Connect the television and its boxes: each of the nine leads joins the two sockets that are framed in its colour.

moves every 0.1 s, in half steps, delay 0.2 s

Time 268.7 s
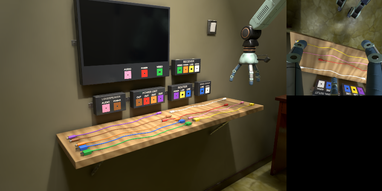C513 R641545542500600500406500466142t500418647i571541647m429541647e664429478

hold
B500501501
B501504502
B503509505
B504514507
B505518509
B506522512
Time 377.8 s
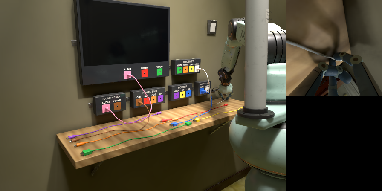C513 R643588618524582553533442575016t500528603i510501643m490500643e618479522

Ri510506498m490506498
Rt500500501i512508501m488508501
Rt500500501i505505503m495506504
Ri500504504m499505505
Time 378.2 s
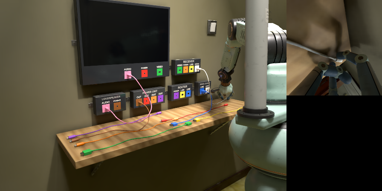C513 R643588618523582552533443575027t500528602i518505642m482504641e618479522

Ri497502504m503502504
Rm503501502
Ri498500501
hold
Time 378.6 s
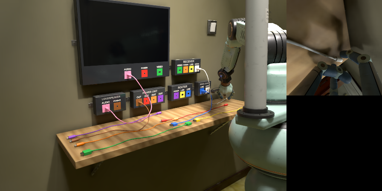C513 R643588618523582552533443575036t500528603i522511645m478511646e618479522

hold
R498500498
R496502496
hold
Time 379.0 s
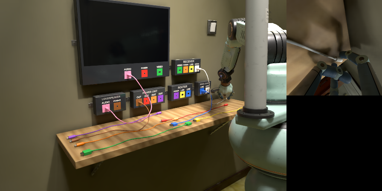C513 R643588618523582552533443575034t500528603i520511646m480511646e618479522

hold
hold
Ri486492498m514492498
Ri481490493m518490493
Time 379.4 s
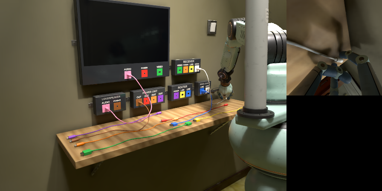C513 R642589618523582552533443575034t500528603i520511646m480511646e617479522

Ri481489491m519490491
Ri480488486m521489486
Ri479490485m521491485
Ri479493486m521493486
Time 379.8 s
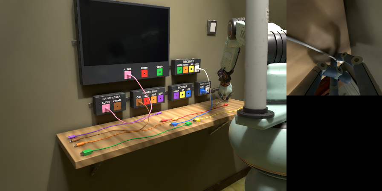C513 R642588618523582553533442575018t500528603i510504644m489504644e617479522

Rm521496487
hold
Rt500500499i483497490m516499491
hold
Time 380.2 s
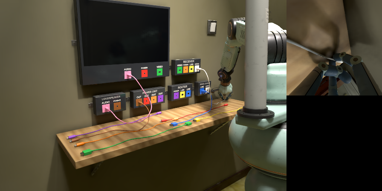C513 R642588618523582553533442575013t500528603i507500642m492499641e617479522

hold
R503480486
R503456470500502500500
R492446457502506500500
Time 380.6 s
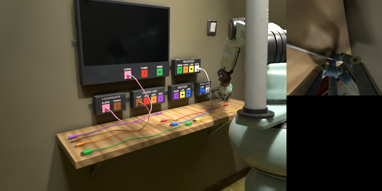C513 R642588618523582553533442575013t500528602i508500642m492499641e617479522

R477452446502506500500
R462464443500506500500
R456474442500504500500
R452484442500500500500
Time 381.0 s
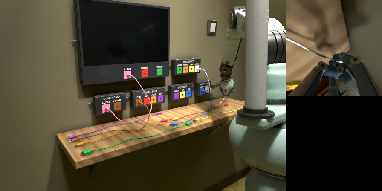C513 R640578609525581553535441573013t500528602i508500642m492499641e615464517

R450488441502494500500
R454492442502488500500
R461496450502484500500
R470498457500480500500
